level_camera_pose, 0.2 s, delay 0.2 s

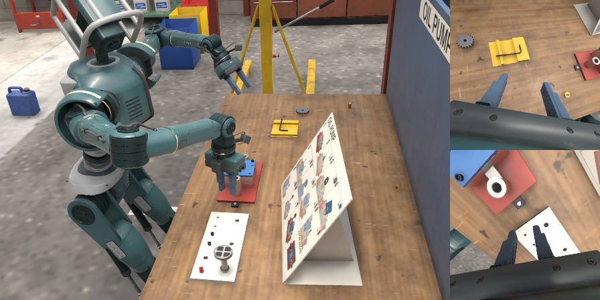R -53 791 1115, 0 100 -1, 82 -1 -58, 29. L 16 710 1660, 53 77 -37, -58 0 -82, 59. Base. Camera 1743, -4 51 86, 100 8 0
R487698529500600499582499442029 L504677665553577463442500418059 B500500500

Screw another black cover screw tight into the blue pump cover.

R480700514500600500598500520029
